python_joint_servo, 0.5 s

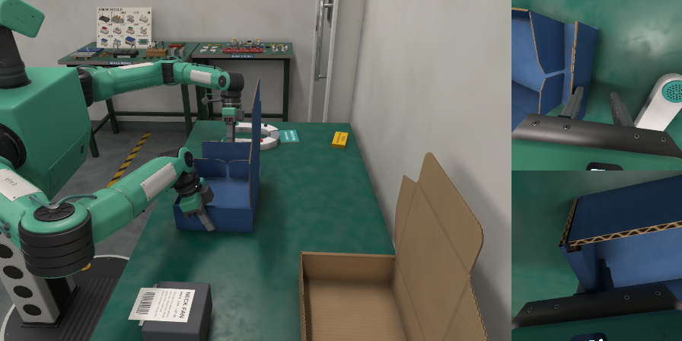R joints 93 39 -102 116 -113 77 -97, 568 -136 22, 35 -1 -94, 3 100 0, 9. L joints 79 56 -76 101 102 -81 42, 587 248 76, -1 -39 -92, 3 92 -39, 46. Torso joints 511. Base. Camera 738 -918 687, -5 85 -53, 100 5 -1
right.servo_j([1.619, 0.681, -1.775, 2.030, -1.980, 1.337, -1.685])
right.gripper.move(0.009)
left.servo_j([1.387, 0.972, -1.328, 1.760, 1.776, -1.406, 0.729])
left.gripper.move(0.046)
torso.move(0.511)
base.move(0.000, 0.000, 0.000)

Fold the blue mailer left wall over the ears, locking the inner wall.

right.servo_j([1.609, 0.684, -1.783, 2.034, -2.014, 1.322, -1.673])
right.gripper.move(0.007)
left.servo_j([1.237, 0.999, -1.203, 1.771, 1.990, -1.166, 0.625])
left.gripper.move(0.085)
